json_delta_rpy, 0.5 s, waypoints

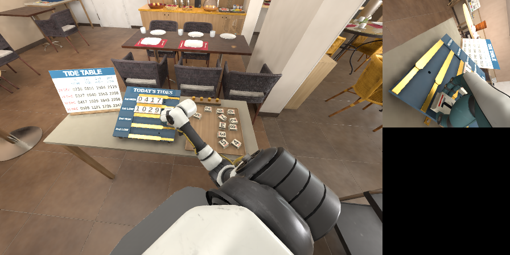R 518 -288 98, 31 -31 -90, 72 70 0, 36, tips 15 21 124, 23 72 125, 6 72 125, -10 42 56, -22 42 51. Base. Head -40 50. Camera 64 -53 674, 47 -41 -78, -64 -77 2

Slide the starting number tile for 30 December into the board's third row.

{"arm": {"position": {"x": 0.9, "y": 1.2, "z": -12.8}, "rotation": {"roll": 0.7, "pitch": 0.9, "yaw": 0.0}, "grip": 0.22, "thumb": {"thumb_x": 0.9, "thumb_y": 10.3, "thumb_z": -2.1}, "index": {"index_x": -0.6, "index_y": -4.7, "index_z": -0.8}, "middle": {"middle_x": -0.1, "middle_y": -5.9, "middle_z": -1.5}, "ring": {"ring_x": -0.1, "ring_y": 0.2, "ring_z": -0.1}, "little": {"little_x": 0.5, "little_y": -0.4, "little_z": 0.2}}, "head": {"pan": 0.1, "tilt": -0.1}}
